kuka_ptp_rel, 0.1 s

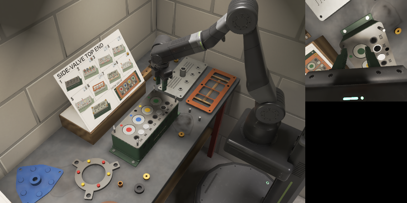R joints -20 33 87 0 60 -47, 535 102 183, 0 0 -100, -92 40 1, 43. Torso joints 463. Base. Camera -27 996 1149, 39 -58 -71, -82 -57 0

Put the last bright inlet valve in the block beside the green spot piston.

PTP_REL {A1 2.70, A2 1.13, A3 -1.47, A4 0.00, A5 0.34, A6 -2.70}
